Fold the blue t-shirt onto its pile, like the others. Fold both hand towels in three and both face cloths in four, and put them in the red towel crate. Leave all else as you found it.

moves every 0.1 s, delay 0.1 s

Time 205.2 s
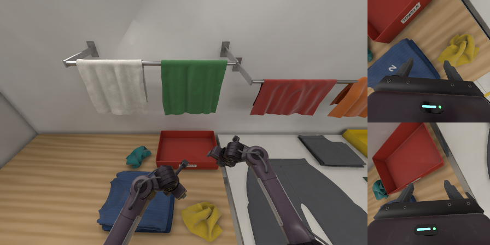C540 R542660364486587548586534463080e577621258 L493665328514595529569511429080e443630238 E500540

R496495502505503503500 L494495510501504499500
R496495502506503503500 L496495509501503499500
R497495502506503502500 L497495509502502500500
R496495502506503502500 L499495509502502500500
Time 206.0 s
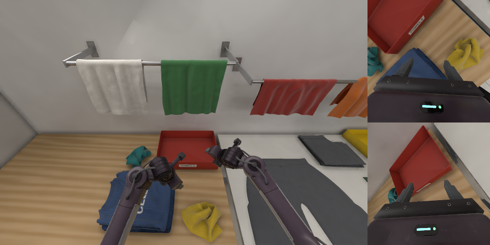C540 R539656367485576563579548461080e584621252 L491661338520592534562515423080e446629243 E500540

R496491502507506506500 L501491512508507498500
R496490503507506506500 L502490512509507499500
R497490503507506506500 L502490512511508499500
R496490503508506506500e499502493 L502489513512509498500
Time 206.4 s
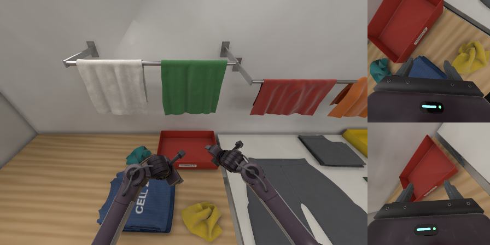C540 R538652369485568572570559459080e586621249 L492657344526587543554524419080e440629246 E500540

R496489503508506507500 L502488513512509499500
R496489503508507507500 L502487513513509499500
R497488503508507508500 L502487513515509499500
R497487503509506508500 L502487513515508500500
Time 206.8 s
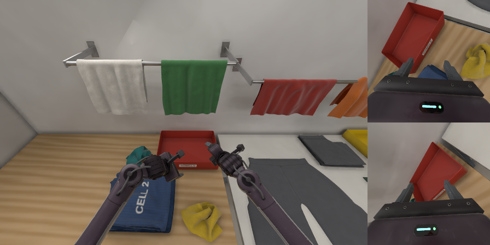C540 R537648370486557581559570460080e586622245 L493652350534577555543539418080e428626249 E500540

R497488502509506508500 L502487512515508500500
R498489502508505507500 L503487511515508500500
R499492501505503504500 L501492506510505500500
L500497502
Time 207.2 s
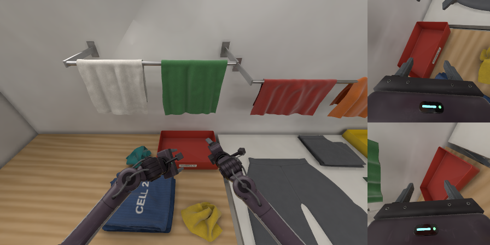C540 R536643372487545588548581465080e585623243 L495647356541564565533557424080e417623250 E500540

L500499499
hold
hold
hold
L500500499
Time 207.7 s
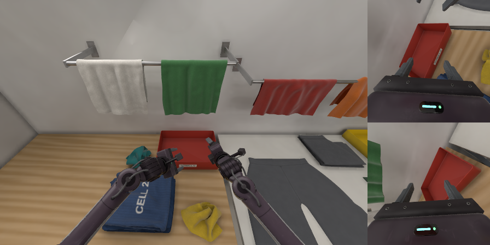C540 R536643372487545589547581466080e585623243 L494647356541563566533557425080e416622250 E500540

R500500499 L501500499
hold
R500499499500500501500
R500499499
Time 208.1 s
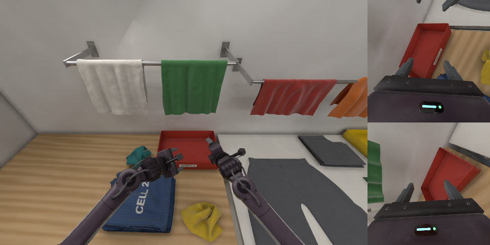C540 R536643372487545588547581466080e585623243 L495647356541563566533557425080e417623250 E500540

hold
R500497500502501501500 L501497501504502500500
R499491501505503505500 L502491507510505500500
R498488501508505508500 L502487511515506501500
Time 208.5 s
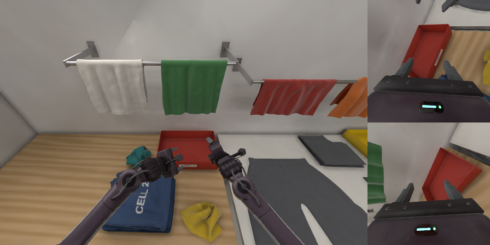C540 R536642373487543590545583467080e584623243 L495646357543560568531561427080e416622250 E500540

R497487502509505508500 L502485511517506501500
R498486502509504507500 L502485510517505501500
R499486502509504507500 L501485510516504501500
R499487502508503507500 L502486509515504501500
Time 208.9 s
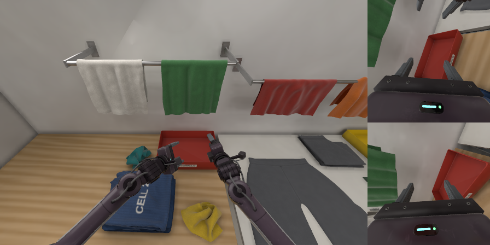C540 R536637374489529595532592476080e582625241 L496640362548543577524577442080e412620251 E500540

R499487501508503507500 L502486509515504501500
R499487501509503506500 L502486508515503501500
R499488501509502505500 L501486507514502500500
R499487501508502505500 L500487505512501500500
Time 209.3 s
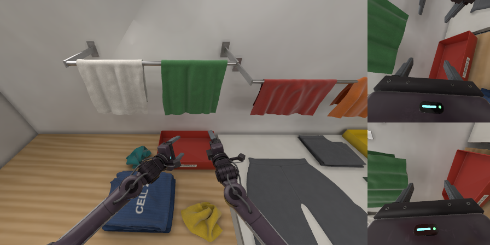C540 R535631375491515598522597487080e578626240 L497634367552525582520589459080e411620251 E500540

R500487500508502504500 L500486504511501500500
R500487500508501504500 L500486504511500499500
R500488500508501504500 L499487505511499499500
R500487500508501503500 L498487504511499500500
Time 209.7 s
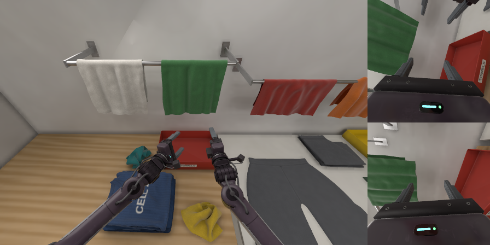C540 R535626376493503600515599498080e576627239 L497628369552511585521595475080e412620252 E500540

R500486500508501503500 L497486504511498500500
R501486500508501503500 L497486504510497499500
R500487500508501503500 L497486504510496499500
R500487500508501503500 L496486504510495500500
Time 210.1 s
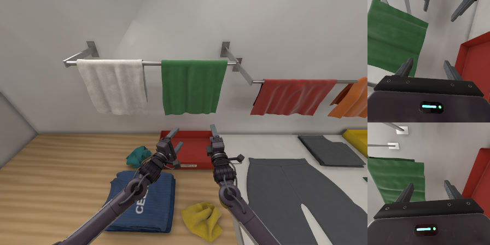C540 R535620376494491599511599510080e575627240 L496623372549496587522597491080e414621252 E500540

R500487500508501503500 L494486504510495500500
R500486500508501503500 L494485503510494500500
R500486500508500503500 L493485503510493500500
R500486500507500503500 L493485503510493500500
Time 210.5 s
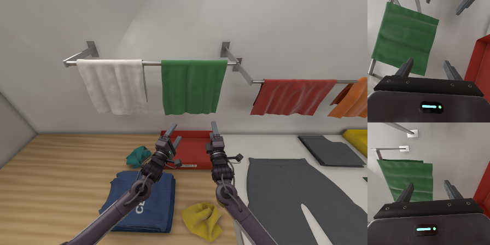C540 R535615377496478598506597522080e572628241 L493616374542483589522597508080e417622252 E500540

R501486500507501502500 L493485503510492500500
R500486500508501502500 L493485503509492500500
R500486499508500502500 L492485503509491501500
R500485499508500502500 L491484502509491501500
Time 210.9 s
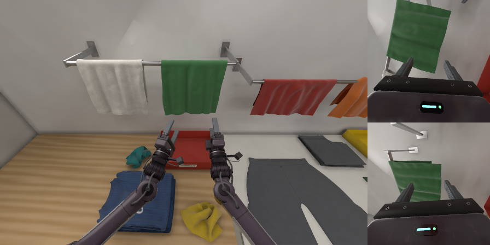C540 R535609377498467594503594533080e570628243 L490610376531470590519595525080e422624253 E500540

R500485499507500502500 L491484502509491501500
R500485499507500501500 L490484502509490500500
R500485500508501501500 L490484501509490500500
R500486500508501501500 L490485500508490501500
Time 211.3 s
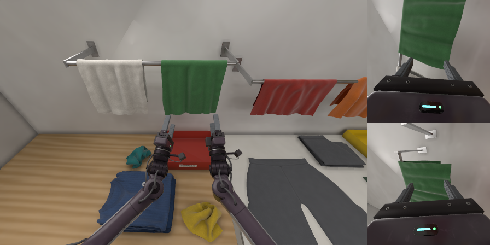C540 R535603378499457590501590543080e568628245 L486603377518458589514591540080e427625254 E500540

R500486499507500501500 L490484500508490501500
R500486498506500501500 L490485500508491501500
R500488499506500500500 L491487500507492501500
R500490499505500500500 L492489499505493500500
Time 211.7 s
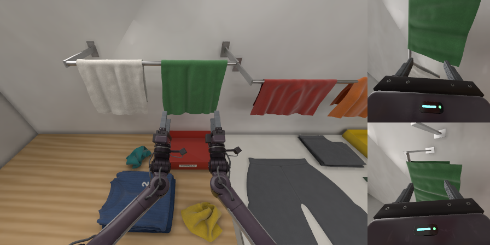C540 R535597378500448585500585552080e566627248 L481597378507448585505585552080e433625256 E500540

R500491499504500500500 L495491499504495500500
R500493498503500500500 L496494499503496501500
R499496498 L497495498
R499498498501501500500 L498497498501499500500
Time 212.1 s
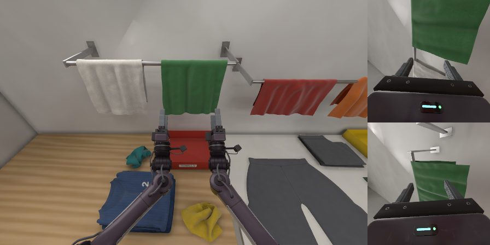C540 R535594378500443582500582557080e566627249 L479594378501443582500582557080e436625258 E500540

hold
R500499499500500500500 L500499499
hold
hold
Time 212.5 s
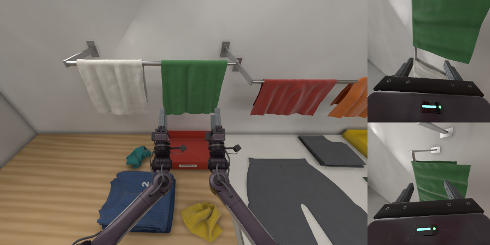C540 R535593378501443582501582557080e565627250 L479594378501443582500582557080e436625258 E500540

hold
hold
R499502498e496504501 L500502498e500502503
R499508498e496510501 L500508498e500508503
R500515499e498516502 L499515499e501515503
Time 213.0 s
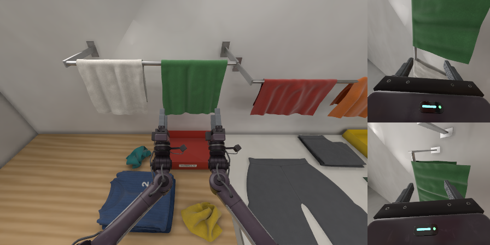C540 R535593378501443582501582557080e565627250 L479594378501443582500582557080e436625258 E500540

R500520499e499519503 L499520499e502519502
R500524499e498520502 L500524499e503520501
R500524499e498520502 L500524499e504520501
R500521498e499520502 L499520498e502520502
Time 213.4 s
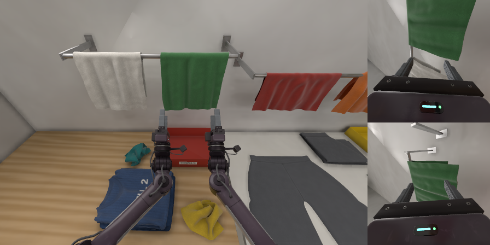C540 R535595378501443582501582557080e565627249 L479595378501443582500582557080e436625258 E500540

R500518498e499520502 L500518498e501520502
R500518499e499520502 L500519498e502520502
R500519499e499520503 L500519499e502519502
R500519499e499519502 L500519499e501519502
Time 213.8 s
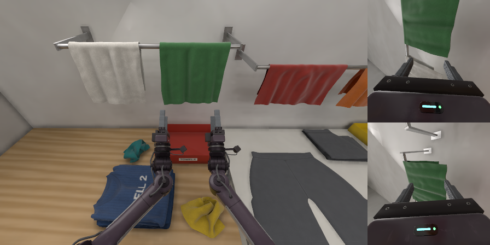C540 R535595378501443582501582557080e564627249 L479595378501443582500582557080e436625258 E500540

R500519499e499519502 L500518499e501519502
R500518498e499519502 L499518499e501519502
R500518498e499519502 L499518499e501519502
R500518499e499519502 L500518498e501519502
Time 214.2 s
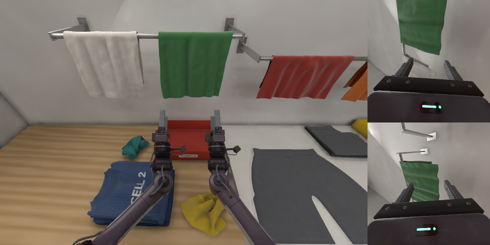C540 R535595378501443582501582557080e564627249 L479595378501443582500582557080e436625258 E500540

R500518499e499519502 L500519498e502519502
R500517499e499519502 L500518499e502519502
R500514499e500519503 L500514499e500519502
R500508499e500515503 L500507499e500514503
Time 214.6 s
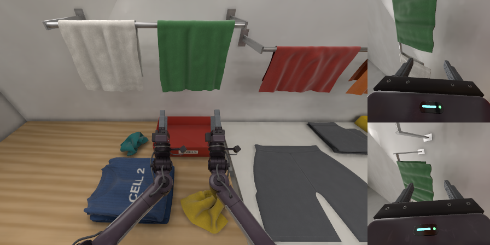C540 R535595378501443582501582557080e564627249 L479595378501443582500582557080e436625258 E500540

hold
hold
L499500498
hold
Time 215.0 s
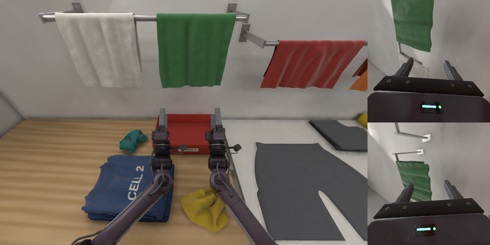C540 R535593378501443582501582557080e565627250 L479593378501443582500582557080e436625258 E500540

hold
R500497504502500500500 L500497504503500500500
R500492510505500500500 L501494510505500500500
R500488517509500500500 L502491517508500500500
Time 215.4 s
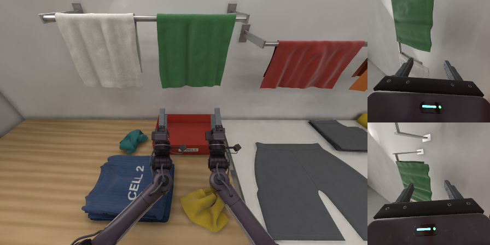C540 R535593379501442581501581558080e564627251 L479593379501441581500581559080e436624260 E500540

R500485522511500500500 L502489521510500500500
R500484524511500500500 L501488523511500500500
R501483523511500500500 L501487522512500500500
R501483522511500500500 L501486522512500500500
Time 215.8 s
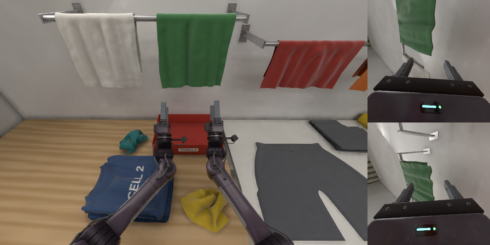C540 R535587388501430571501571570080e558623263 L480589388501430572500572570080e446620270 E500540

R501484522510500500500 L502487521510500500500
R500487518508500500500 L501490517508500500500
R500490512506500500500 L502493510506500500500
R500494504
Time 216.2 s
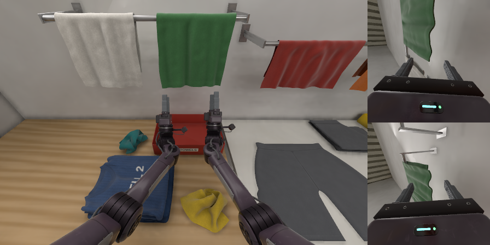C540 R536581398501420560501560580080e550613278 L480584398500419559500559581080e460607283 E500540

R499496499501500500500 L500497498
hold
hold
hold
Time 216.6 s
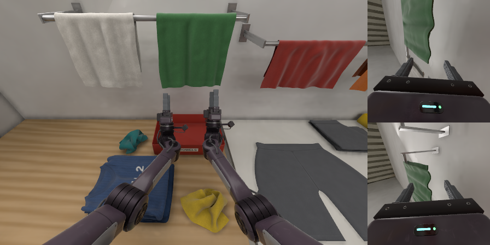C540 R535579400501418557501557582080e549610281 L481583399500418557500557582080e462603286 E500540

hold
hold
L498497497
hold
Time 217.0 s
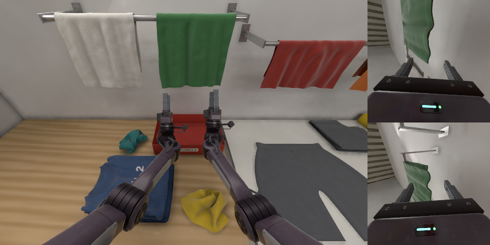C540 R535579400501418557501557582080e549610281 L481583399500418558500558582080e462603286 E500540

hold
hold
R501496500 L500495500
R502491503 L500490503
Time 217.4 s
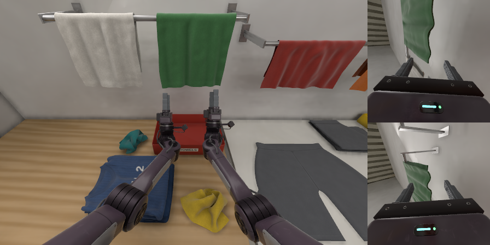C540 R536579400501418557501557582080e549610281 L481583399500418558500558582080e462603286 E500540

R502488506 L501487505
R502486507 L501486507
R502486507 L501484507
R503485507 L501484507
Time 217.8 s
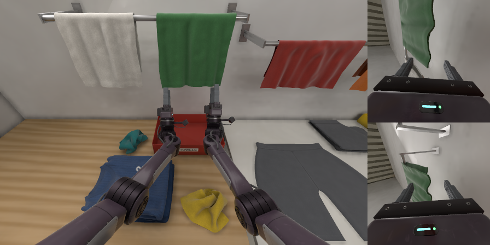C540 R536574403501418557501557582080e549608284 L482578403500418557500557582080e463600288 E500540

R502488505 L500486505
R502490503 L500489503
R501494501 L500494500
hold
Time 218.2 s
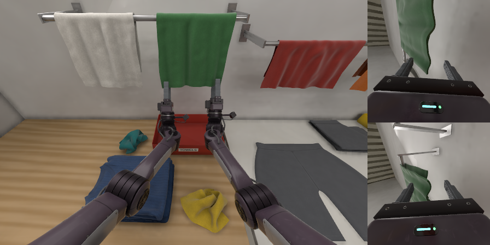C540 R537570406501418557501557582080e549605286 L482573406500418557500557582080e464595291 E500540

hold
hold
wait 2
R500498497 L498498495
hold
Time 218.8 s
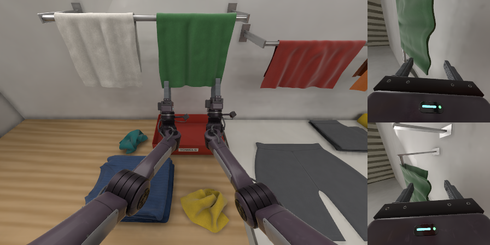C540 R537570406501418557501557582080e549604287 L482573406500418558500558582080e464595291 E500540

hold
R500499497
hold
R500499498500500500495 L499498497500500500495
R500498498
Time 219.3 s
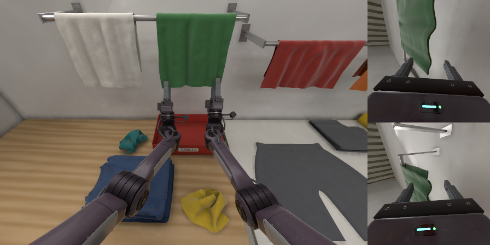C540 R537570406501418557501557582080e549605286 L482573406500418558500558582080e463596291 E500540

hold
hold
L499497496500500500495
R500499498500500500495
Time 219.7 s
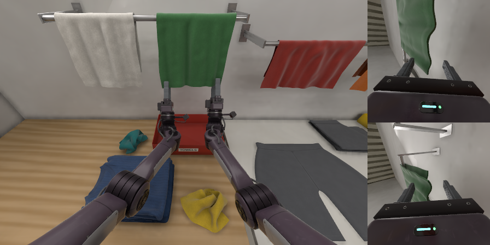C540 R537570406501418557501557582075e549605286 L482573406500418558500558582071e464596291 E500540

L499498497500500500495
R500498497500500500495
L499498497500500500495
R500499498500500500495
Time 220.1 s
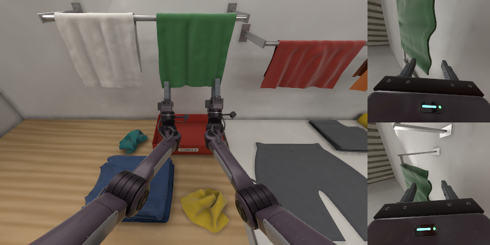C540 R537570406501418558501558582065e549605286 L482573406500418558501558582061e464596291 E500540

L498498496500500500495
R500498498500500500495
L499498497500500500495
R500498497500500500495 L499498497
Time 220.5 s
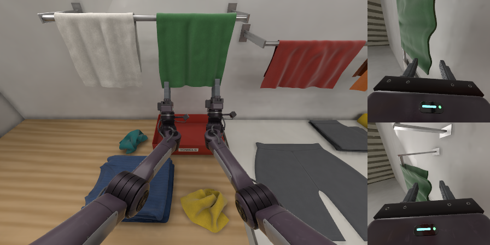C540 R538570406501418558501558582055e549605286 L482573406500418558501558582051e463596291 E500540

L499498497500500500495
R500499498500500500495
L499498497501500500495
R499498498501500500495
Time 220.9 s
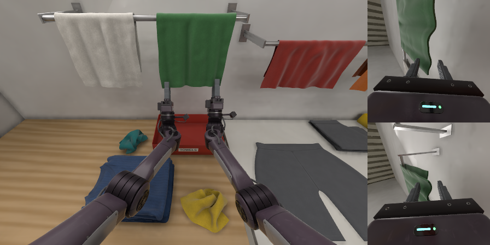C540 R538570406501418558500558582045e549605286 L482573406500418558501558582041e463596291 E500540

L499498496500500500495
R500499497500500500495
L498498496500500500495
R500498498500500500495
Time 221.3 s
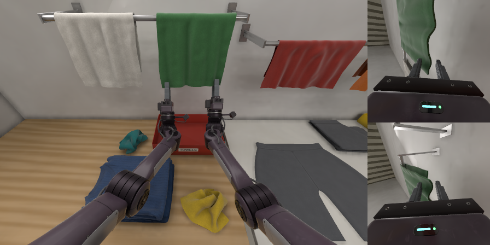C540 R537570406501418557500557582035e549605286 L482573406500418557501557582031e464596291 E500540

R500498498 L499498497500500500495
R500498498500500500495
L499498497500500500495
R500499498500500499495
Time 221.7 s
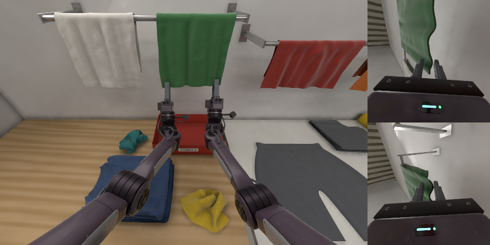C540 R537570406501418557500557582025e549605286 L482573406500418557501557582021e464595291 E500540

R500499497 L499498496500500500495
R500498497500500500495
L498498496500500500495
R500499498500500500495
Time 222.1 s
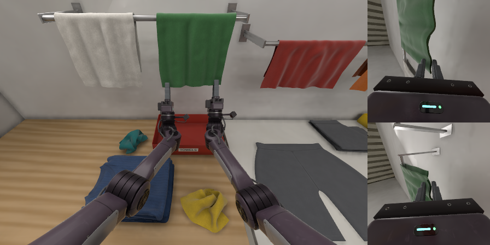C540 R537570406500418558501558582015e549605286 L482573406500418557501557582011e464596291 E500540

R500499498 L499498497500500500497
R500498498500500500497 L499498497
L499498497500500500497
R500499498500500500497
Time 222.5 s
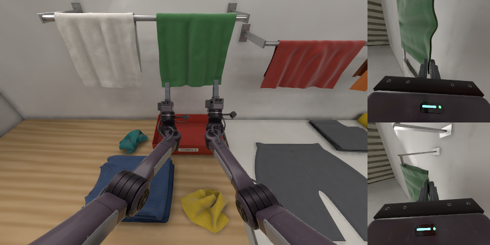C540 R538570406500418558500558582005e549605286 L482573406500418557501557582003e464596291 E500540

hold
hold
hold
hold
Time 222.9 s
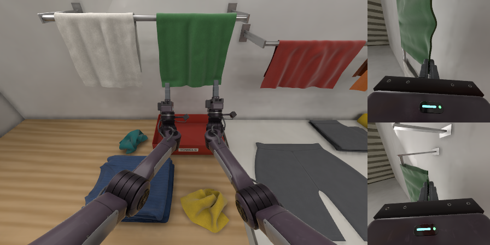C540 R538570406501418558500558582003e549605286 L482573406500418557501557582003e464596291 E500540

R500498497501500500505
hold
R499498498500500500500
hold
hold
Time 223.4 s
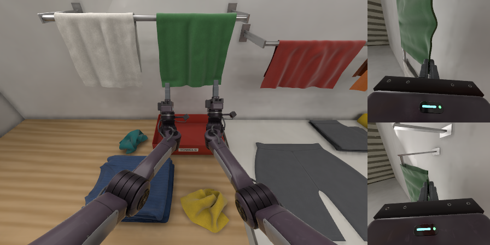C540 R537570406501418557500557582003e549605286 L482573406500418557501557582003e464596291 E500540

hold
hold
hold
R501499495498500500490 L497497495498499501490
R502498492495500500500 L496495492495499501500
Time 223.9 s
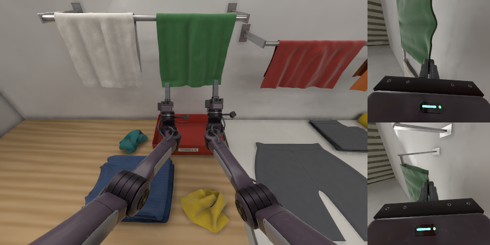C540 R537570406501418558500558582003e549605286 L482573406500418558501558582003e464596291 E500540

R502497487492500500500 L495493487492500500500e472524489
R501496484489500500500 L497492483489500499500e460523488
R501495481486500500500 L498492480486500499500e452519487
R501493478484500500500 L499491478484500499500e454515485
